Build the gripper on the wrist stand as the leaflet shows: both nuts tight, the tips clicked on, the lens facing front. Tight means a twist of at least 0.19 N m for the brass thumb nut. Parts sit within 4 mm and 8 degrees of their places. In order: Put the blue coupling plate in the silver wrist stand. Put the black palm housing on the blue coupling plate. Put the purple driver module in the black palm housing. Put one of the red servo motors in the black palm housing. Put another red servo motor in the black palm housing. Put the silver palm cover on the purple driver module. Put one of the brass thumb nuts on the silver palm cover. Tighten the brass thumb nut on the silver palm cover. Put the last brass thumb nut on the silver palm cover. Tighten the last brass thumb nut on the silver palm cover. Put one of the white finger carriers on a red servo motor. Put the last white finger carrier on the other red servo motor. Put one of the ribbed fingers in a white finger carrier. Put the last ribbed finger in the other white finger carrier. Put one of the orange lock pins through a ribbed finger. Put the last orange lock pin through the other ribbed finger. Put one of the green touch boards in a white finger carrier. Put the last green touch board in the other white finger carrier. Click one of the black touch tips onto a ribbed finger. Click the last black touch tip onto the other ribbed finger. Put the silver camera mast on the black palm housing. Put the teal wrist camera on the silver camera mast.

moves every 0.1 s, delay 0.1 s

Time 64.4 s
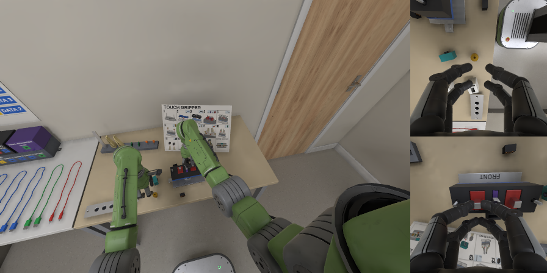C548 R485676362501600501402501478006t518488645i518509645m482505646r482495646e523618294 L436672324500600500521500402022t518519646i518481647m482481647r482519646e448625249

R501500499t500510496i500486494m500483492r500517492
Rt500499500i500499500m500499500r500501500
Ri500501500m500501500r500499500
Rt500499500i500501500m500501500r500499500
Rt500499500i500502500m500501499r500499499
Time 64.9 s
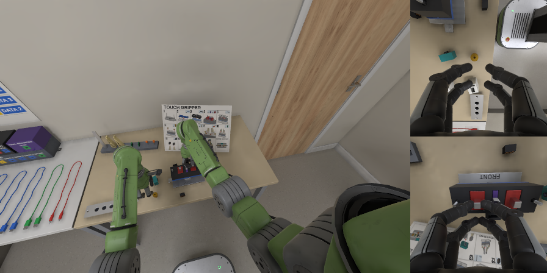C548 R485676362501600501402501478010t518486645i518511645m482507647r482493647e523618295 L436672324500600500521500402022t518519646i518481647m482481647r482519646e448625249

Rt500498500i500502500m500502499r500498499
Rt500494501i500507501m500509500r500491500
Rt500494500i500509501m500511500r500489500
Rt500496501i500511502
Rt500500501i500511502
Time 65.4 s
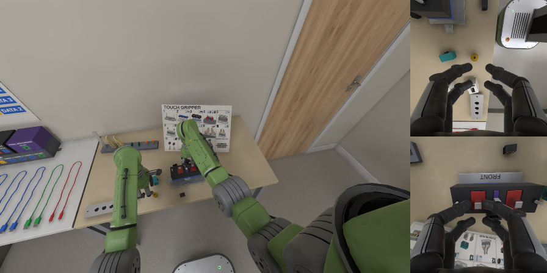C548 R485676362501600501402501478019t518479646i518514645m482516646r482484646e523618295 L436672324500600500521500402022t518519646i518481647m482481647r482519646e448625249

Rt500502500i500511502
Rt500502500i500511503
R499500498i500511503
Ri500512503
Ri500512503
R500496499i500512503 L495498498
R503487500i500513503 L487497497
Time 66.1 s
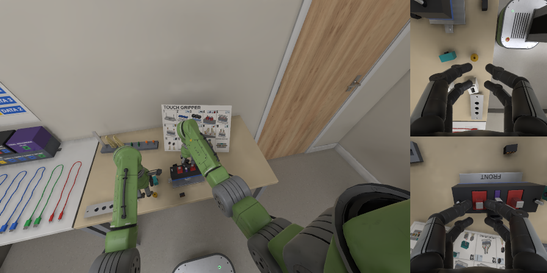C548 R485676363500600501403501478021t518481646i518518646m482519646r482481646e523618295 L436672324500600500521500402022t518519646i518481647m482481647r482519646e448625249

R513481505 L477500495t500506500i500494499m500494499r500506500
R529481513i500499500 L466506493t500511500i500489499m500488499r500512500
R541484519i500492498 L459512492t500515500i500484500m500484500r500516500
R546487521i500491498e516489512 L457515492t500517500i500482500m500482500r500518500
R547489521i500493499e517488514 L457515492t500513500i500486500m500486500r500514500
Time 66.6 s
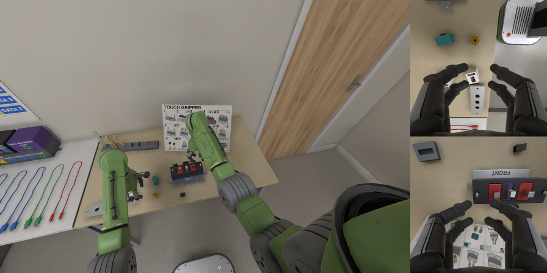C548 R496668368500600501402500478029t518481646i518526648m482519646r482481646e528615297 L422675322501600500521500402043t518530646i518471646m482471646r482529646e445627250

R547489521e517488514 L456516492500499501500
R547488521 L457516492
R546488521 L460515492
R546490520500501500500 L467513493
R547490520 L475510495
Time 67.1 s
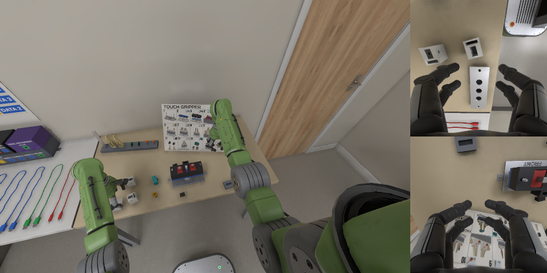C548 R521662380500600501402500478022t518481646i518519647m482519646r482481646e537608304 L398683318501600499522499402069t518543646i518457646m482457646r482543646e438629252

R547489521 L483509496
R547489521500500499500 L489511497
R547489520 L494509498
R547489520
R546489520 L500500499
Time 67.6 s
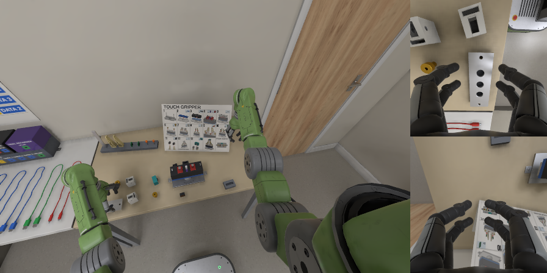C548 R547656391500600500402500479022t518481646i518519647m482519646r482481646e548600314 L389689316500600500522500402070t518543646i518457646m482457646r482543646e434631253

R543490519
R537492516
R529494513
R521498509
R514503505
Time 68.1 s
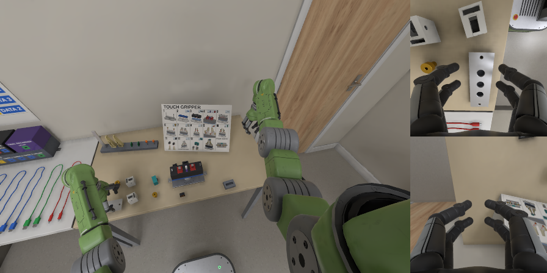C548 R568652401500600500402500478022t518481646i518519647m482519646r482481646e558590324 L389689316500600500522500402070t518543646i518457646m482457646r482543646e434631253

R508504502
R503501500
hold
hold
L500508496t500497500i500503500m500503500r500497500
